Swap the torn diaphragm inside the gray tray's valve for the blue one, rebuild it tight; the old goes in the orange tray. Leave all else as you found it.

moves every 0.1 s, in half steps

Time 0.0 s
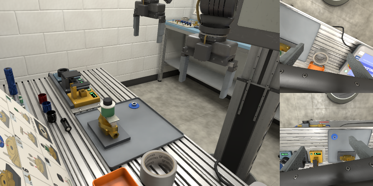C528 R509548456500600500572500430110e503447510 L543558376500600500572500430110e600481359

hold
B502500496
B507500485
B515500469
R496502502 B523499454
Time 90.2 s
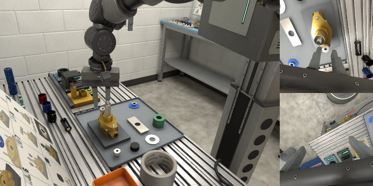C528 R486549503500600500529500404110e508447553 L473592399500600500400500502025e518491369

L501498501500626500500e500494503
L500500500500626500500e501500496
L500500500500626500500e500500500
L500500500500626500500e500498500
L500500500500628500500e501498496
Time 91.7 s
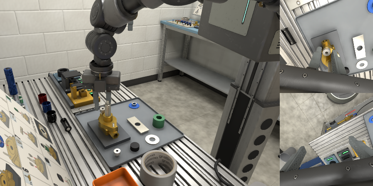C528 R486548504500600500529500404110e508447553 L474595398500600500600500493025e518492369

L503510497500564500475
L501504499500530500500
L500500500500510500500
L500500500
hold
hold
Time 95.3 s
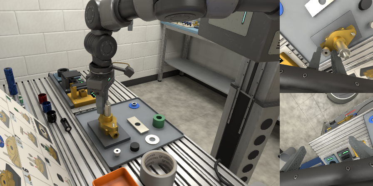C528 R486548503500600500529500404110e508447553 L473594398500600500470500405025e519502365

L499478504500620500500e499454507
L499482504500628500500e499454513
L499490504500628500500e500456518
L497496503500626500500
L499498501500624500500e501476511
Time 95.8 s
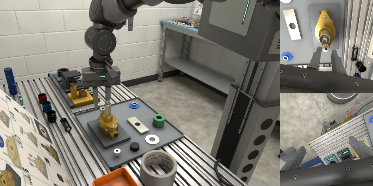C528 R487549504500600500529500404110e508447553 L473591399500600500402500481025e518492368

L500498500500626500500e500492503
L501498499500626500500
L500500500500626500500e500500500
L500500500500626500500e501500496
L500500500500624500500e500506497
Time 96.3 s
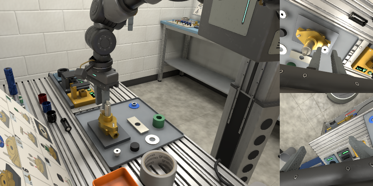C528 R487548504500600500529500404110e508447553 L473591399500600500436500577025e518490369

L499498499500628500500e500504497
L500500500500628500500
L500500500500626500500e500498500
L501500501500626500500e500500500
L501500499500626500500e500506497
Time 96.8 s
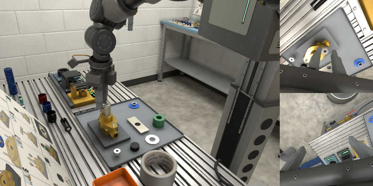C528 R487548504500600500529500404110e508447553 L473591399500600500527500596025e518490369

L503502497500626500500e501500496
L503504497500626500500e500504497
L503508497500626500500e500506497
L503516497500626500500e499514499
L503520497500622500500e499518499
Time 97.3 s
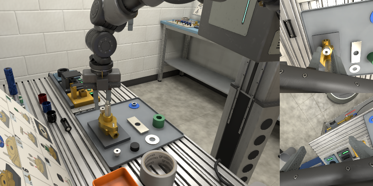C528 R487548504500600500529500404110e508447553 L474593398500600500599500512025e518491369

L501516499500594500500e499516499
L501512499500564500475e500506497
L501504499500530500500e500500500
hold
hold
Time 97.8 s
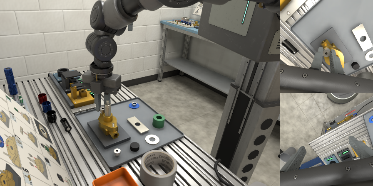C528 R486548503500600500529500404110e508447553 L474595398500600500596500473018e518493368

L500500500500500500500
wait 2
L500500500500452500500
L500498500500404500500
L500498500500374500500
L500498500501372501500
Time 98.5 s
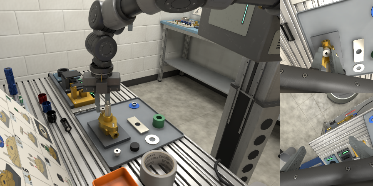C528 R486548503500600500529500404110e508447553 L474595398500600500597500524018e518497367

L500498500501374501500
L500498500500374500500
L500498500500372500500e498522493
L499498499500372500500e500512497
L499498499500372500500e499502499
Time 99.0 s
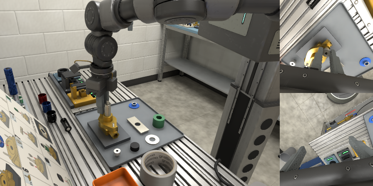C528 R486548503500600500529500404110e508447553 L474595398500600500525500597018e519503364

L499498499499374501500e500498500
L499498499499372501500e500496500
L499498499499372501500e499494501
L499498499500372500500e499494501
L499498499500374500500e500498500
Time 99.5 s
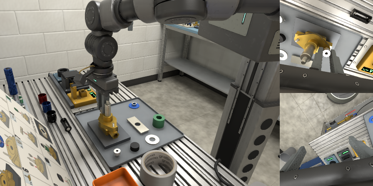C528 R487548504500600500529500404110e508447553 L474595398500600500427500568018e519503364

L500498497499372501500e499498499
L500498497499374501500e499496499
L500498497500374500500e499496499
L500498497500372500500e499500499
L500496497500374500500e499498499
